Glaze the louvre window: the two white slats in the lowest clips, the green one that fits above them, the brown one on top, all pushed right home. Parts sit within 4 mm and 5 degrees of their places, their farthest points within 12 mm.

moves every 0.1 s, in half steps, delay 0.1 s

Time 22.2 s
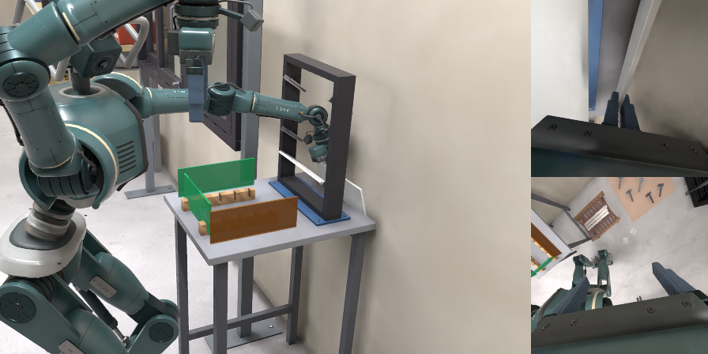C523 R476563463500600500504500400110e412545447 L565675647538592486586471541006e470611647

hold
hold
L500492500
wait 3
L496480502504500491500
L490464503509500482500
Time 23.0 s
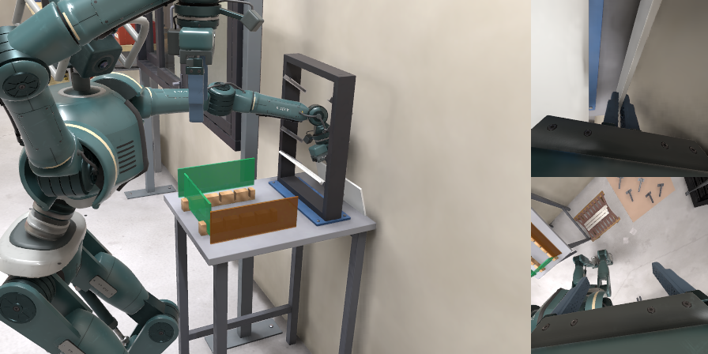C523 R476563463500600500504500400110e412545447 L565674647538592486586471541006e470611647

L482448505511500477500
L478440505512500471500
L478438505513500469500e440450559
L477442503513502469500
L479448502514502470500
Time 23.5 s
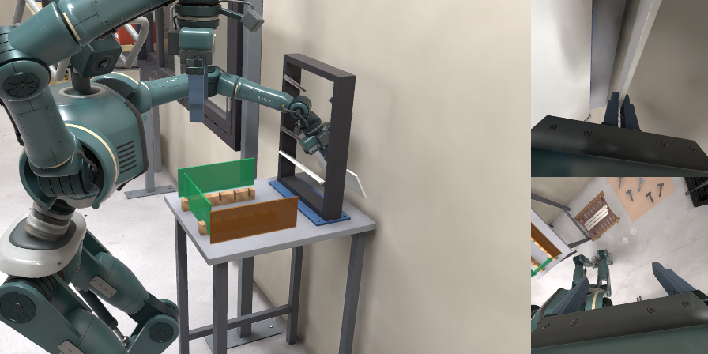C523 R476563463500600500504500400110e412545447 L561662648557582496577448537006e457600664

L481450503514500470500
L481452503513500469500
L482456505513502469500
L484462504512502474500
L488468504510500479500
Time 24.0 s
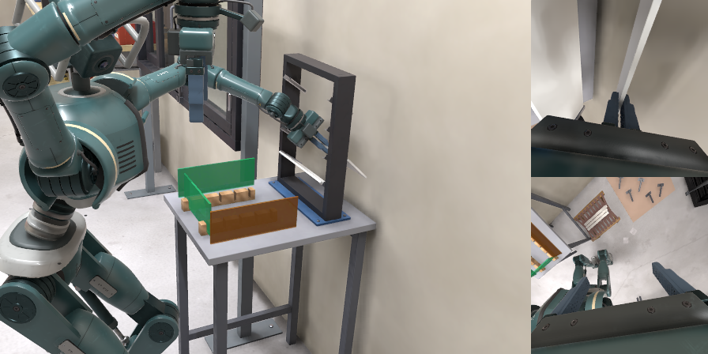C523 R476563463500600501504501400110e412545447 L556651649576565503562427530006e445596673

L494480501505500488500
L498492501502500495500
hold
hold
hold
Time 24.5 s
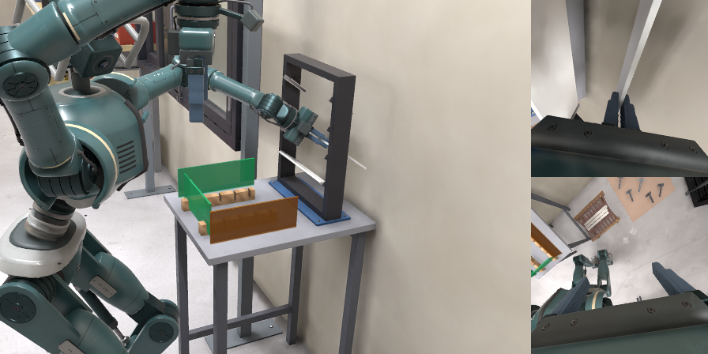C523 R476563463500600500504500400110e412545447 L554646649583556506553419526006e441597675

hold
L500498500
hold
L498498501
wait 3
L490488494504500498500
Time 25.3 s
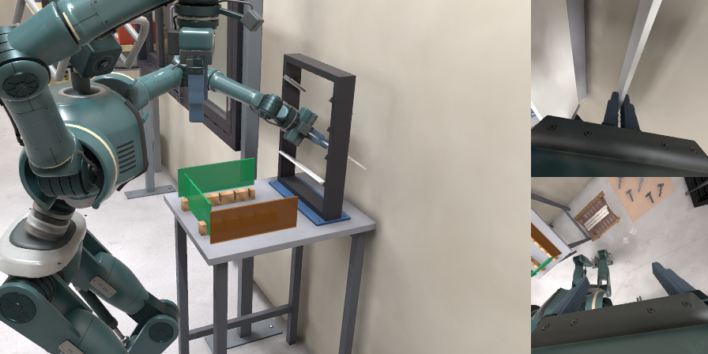C523 R476563463500600500504500400110e412545447 L554647650583556506553419525006e441597675

L481480489
L475474486503500496500
L468472485e479488508
L455462478e469486513
L443450471
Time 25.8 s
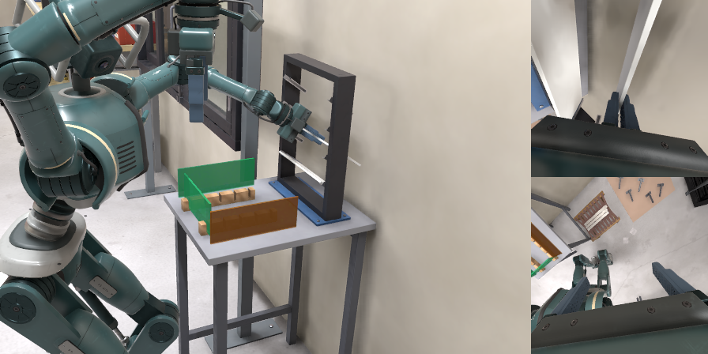C523 R476563463500600500504500400110e412545447 L548642647583555508552418524006e438596677

L432444467
L429442466
L428440464
L428440464
L428440464
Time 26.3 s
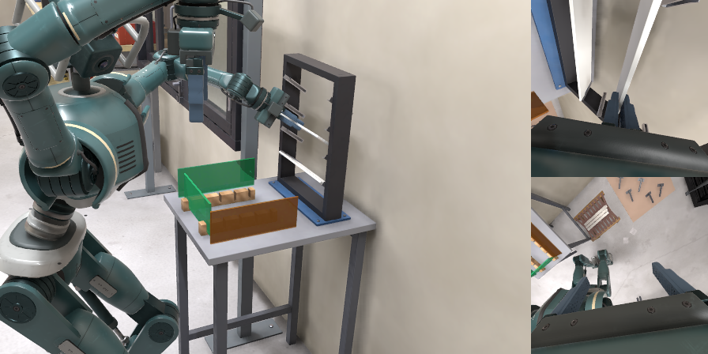C523 R476563463500600500504500400110e412545447 L530627638583555507552418524006e427594681

L431446465
L444476472
L459508480
L483534493e492506502
L500542500
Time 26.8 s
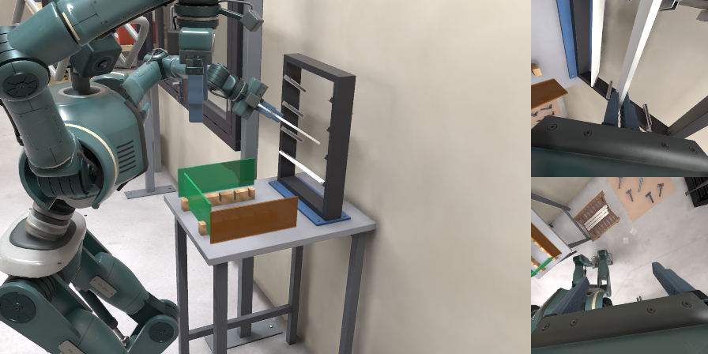C523 R475563463500600500504500400110e412545447 L515622631583555507552418524006e420595683

L505526502
L501510502
hold
hold
L509502504
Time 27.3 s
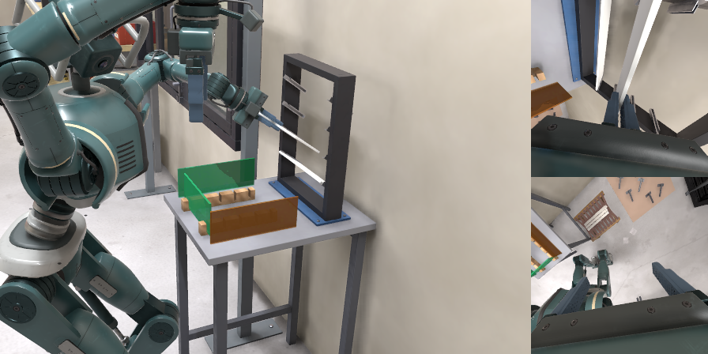C523 R475563463500600500504500400110e412544447 L516627631583555507552418524006e420596683

L520510508
L523514511
L518512509
L515510508
L518510509
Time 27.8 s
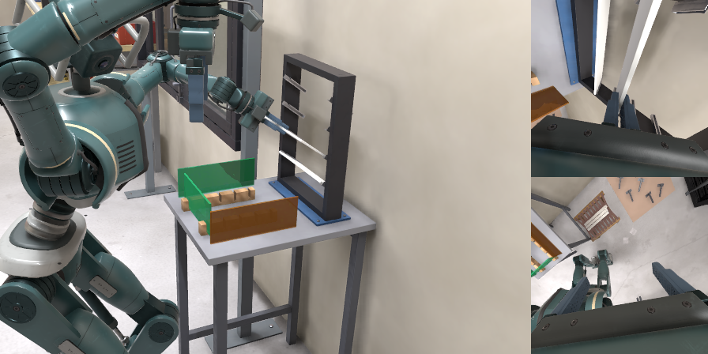C523 R476563463500600500504500400110e412545447 L521631633583555507552418524006e422596683

L527518513
L541528520
L560544530
L569554535
L565548532
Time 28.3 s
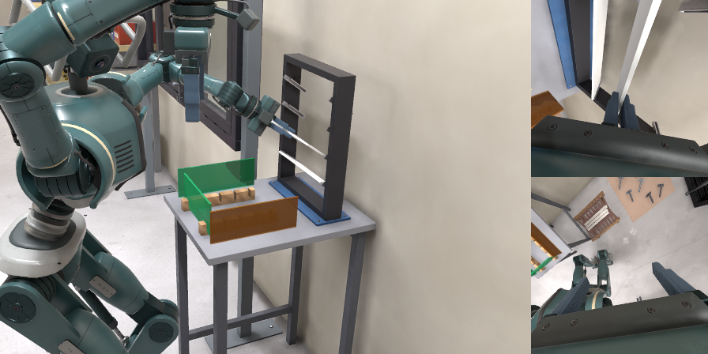C523 R474563463501600501505501400110e412544447 L525634635583555506552418524006e424597682

L557542529
L548536525
L543532523e529494487
L540530522e526494489
L539528520
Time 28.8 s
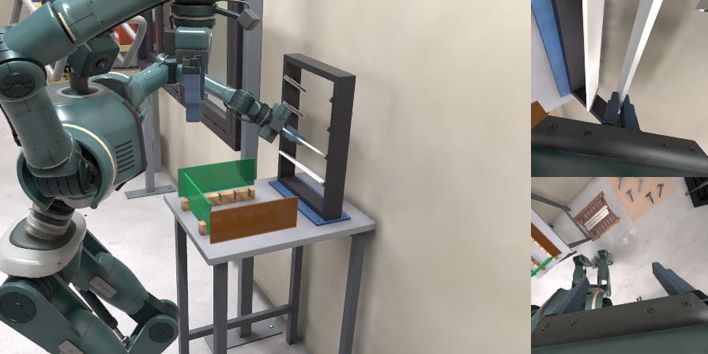C523 R474563463501600501504501400110e412545447 L534641640583555506552418524006e429597681

L539526519
L537526520
hold
L527518513502498499500
hold
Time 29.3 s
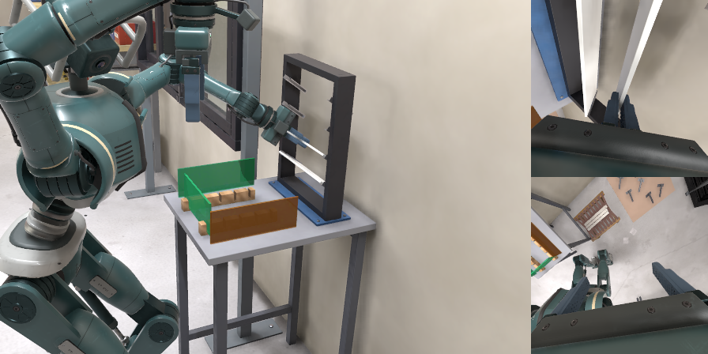C523 R474563463501600501505501400110e412545447 L537644641583555506552418524006e431597680

hold
L516510510
L509502504502500499500
L503498501
L502498499500500500512
hold
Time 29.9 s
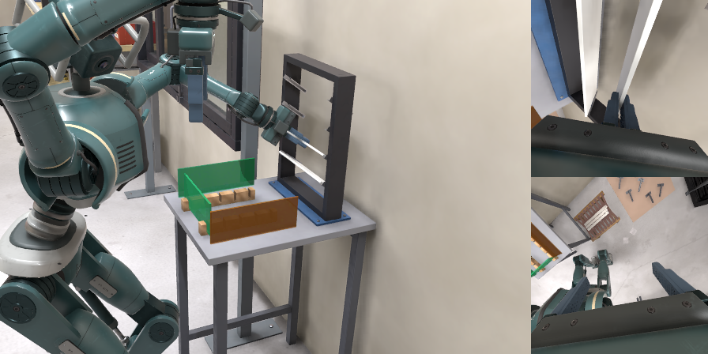C523 R475563463500600500504500400110e412545447 L537644641583555506552418524006e431597680

hold
hold
hold
hold
hold
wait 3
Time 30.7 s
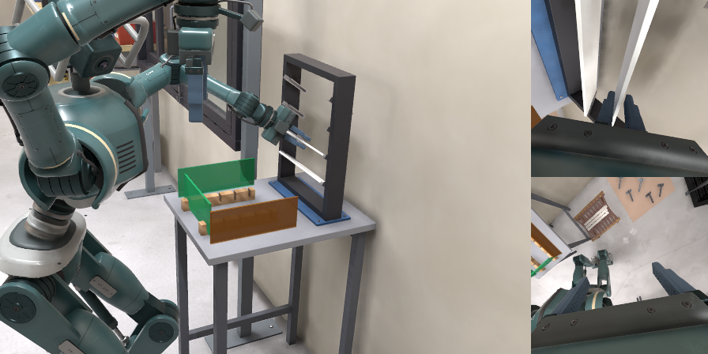C523 R475563463500600500504500400110e412545447 L537643641583555506552418524018e431597680

L500502500
hold
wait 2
L477482489500500500510
L451466478501502502514
L428468478504510507500
